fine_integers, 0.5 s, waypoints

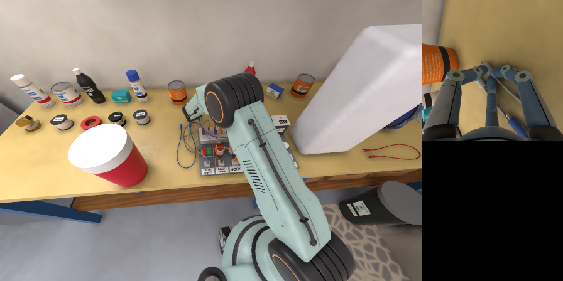R 687 250 12, 69 0 -72, -72 0 -69, 10, tips 0 -19 147, 9 3 144, -10 3 143. Base. Head -5 55. Camera 40 204 639, 57 -5 -82, -9 -100 0
68713,25008,1243,-17732,17680,-7129,987,0,-1916,14665,940,253,14354,-955,267,14343,0,0,0,-856,9584

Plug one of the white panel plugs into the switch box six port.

68734,25029,1144,-17746,17679,-7125,255,0,-1502,14661,-678,-344,13362,669,-430,13349,-2,31,0,-865,9581
